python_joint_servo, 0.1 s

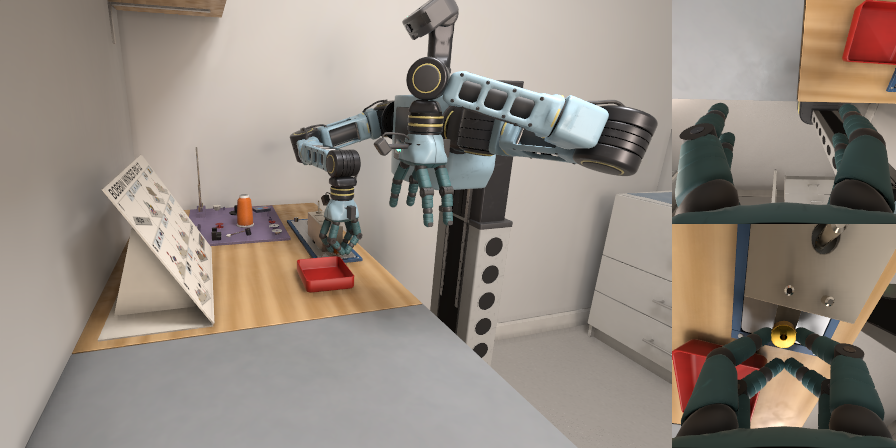R joints 73 10 -93 106 -108 89 83, 325 52 36, 1 0 -100, -97 -25 -1, 19, tips 19 -18 131, 19 17 131, -19 8 128, -19 -7 128. L joints 97 103 -75 138 -75 106 -54, 285 361 219, 0 0 -100, 0 -100 0, 112, tips 19 66 131, 19 -66 131, -19 -66 131, -19 66 131. Torso joints 679. Base. Camera 658 1001 406, -30 -91 -29, -95 31 2
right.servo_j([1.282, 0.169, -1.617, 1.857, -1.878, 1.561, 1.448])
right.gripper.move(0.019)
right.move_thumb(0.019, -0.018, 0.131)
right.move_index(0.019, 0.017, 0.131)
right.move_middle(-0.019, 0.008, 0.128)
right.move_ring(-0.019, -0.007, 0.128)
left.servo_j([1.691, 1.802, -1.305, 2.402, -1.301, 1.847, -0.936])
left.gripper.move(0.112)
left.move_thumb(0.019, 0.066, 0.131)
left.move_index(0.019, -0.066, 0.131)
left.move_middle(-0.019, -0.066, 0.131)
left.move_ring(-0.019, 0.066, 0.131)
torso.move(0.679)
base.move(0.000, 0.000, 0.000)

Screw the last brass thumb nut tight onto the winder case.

right.servo_j([1.271, 0.168, -1.609, 1.842, -1.875, 1.566, 1.519])
right.gripper.move(0.004)
right.move_thumb(0.019, -0.014, 0.130)
right.move_index(0.019, 0.011, 0.129)
right.move_middle(-0.019, 0.007, 0.128)
